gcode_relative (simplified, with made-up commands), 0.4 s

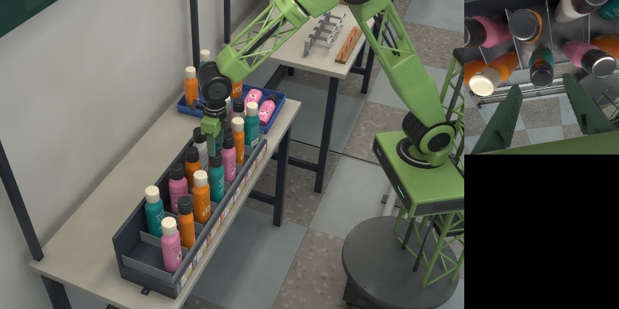R 799 50 278, 0 0 -100, -49 -87 0, 58. Base. Camera 960 1293 1374, -13 -73 -67, -99 17 0

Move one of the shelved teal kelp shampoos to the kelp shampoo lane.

G91 G1 X0.1 Y-1.1 Z-38.0
